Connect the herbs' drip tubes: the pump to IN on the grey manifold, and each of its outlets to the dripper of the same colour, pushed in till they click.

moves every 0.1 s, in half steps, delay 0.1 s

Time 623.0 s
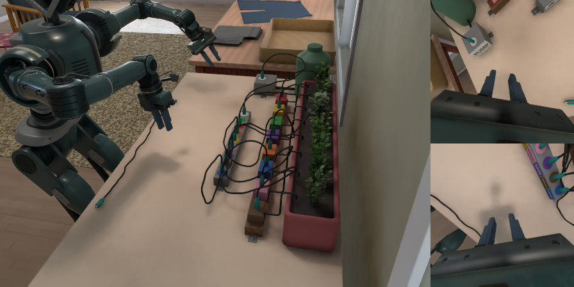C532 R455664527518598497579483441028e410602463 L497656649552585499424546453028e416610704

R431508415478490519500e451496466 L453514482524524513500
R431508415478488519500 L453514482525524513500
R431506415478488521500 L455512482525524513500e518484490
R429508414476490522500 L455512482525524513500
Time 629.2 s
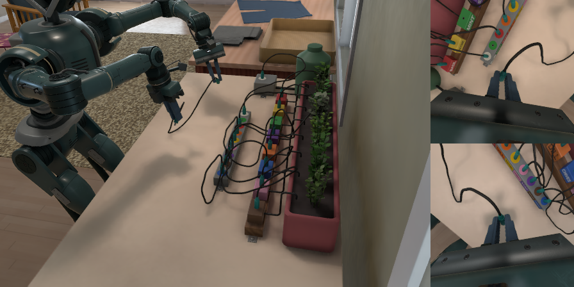C532 R469655532530595508573483434013e411599464 L501651594527593476404525489013e450601674

R581486567524512478500 L578476457469482497500
R580486570524512478500 L580476457468480495500
R580486570522512479500 L580476457468480495500
R581484567522512481500 L579474459469482497500
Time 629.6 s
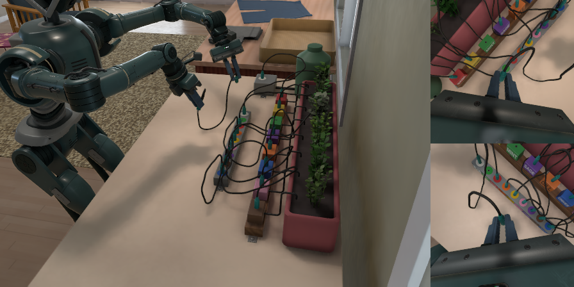C532 R486651547545587521564485425012e419602472 L519646584534585459407522470012e454604668

R581484567524512478500 L579474459469482497500
R579486566524512478500 L577478460470482497500
R576496564522510479500e530518551 L573486461470482497500
R571508558520510481500e525524548 L568502464470482497500
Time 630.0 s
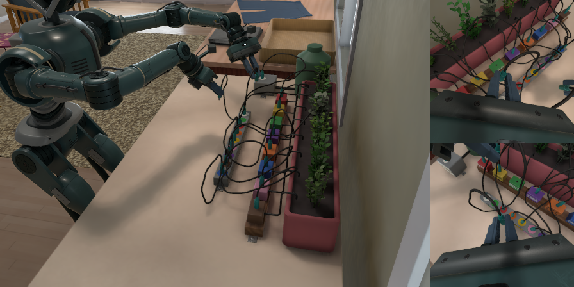C532 R504648562559575530555490417012e427606483 L536640575541573446413515453012e458607659

R561532550520510481500 L558530468475484498500e512532462
R551558542517510484500 L547554473477486497500e507540468
R545572535515508486500 L540570476479488497500
R540576532513508487500 L534576480481490498500
